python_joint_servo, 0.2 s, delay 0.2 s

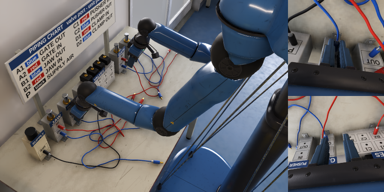R joints -14 9 100 -3 -93 11, 535 -112 143, 28 1 -96, -4 100 0, 34. L joints 1 15 75 1 -70 -1, 600 224 51, 34 0 -94, 0 100 0, 12. Torso joints 715. Base. Camera 41 733 1030, 29 -59 -76, -87 -49 4
right.servo_j([-0.250, 0.156, 1.754, -0.056, -1.630, 0.201])
right.gripper.move(0.034)
left.servo_j([0.019, 0.257, 1.315, 0.009, -1.230, -0.021])
left.gripper.move(0.012)
torso.move(0.715)
base.move(0.000, 0.000, 0.000)

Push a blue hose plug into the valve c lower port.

right.servo_j([-0.131, 0.109, 1.794, -0.033, -1.603, 0.102])
left.servo_j([0.019, 0.213, 1.483, 0.011, -1.347, -0.028])
left.gripper.move(0.036)
